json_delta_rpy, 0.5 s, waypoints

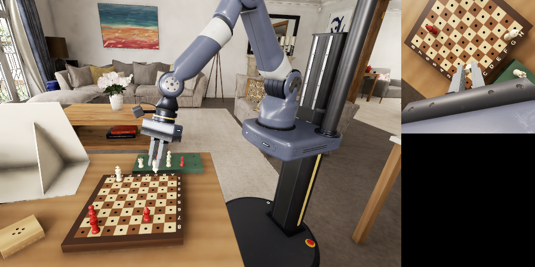R 594 99 880, 28 21 -94, 61 -79 0, 15. Base. Camera 683 601 1182, -38 -84 -39, -92 40 4

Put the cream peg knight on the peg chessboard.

{"arm": {"position": {"x": 47.6, "y": 22.1, "z": -5.9}, "rotation": {"roll": 0.0, "pitch": 0.1, "yaw": 22.2}, "grip": 0.00}, "base": {"forward": -0.1, "left": -0.3, "turn_left": 0.0}}
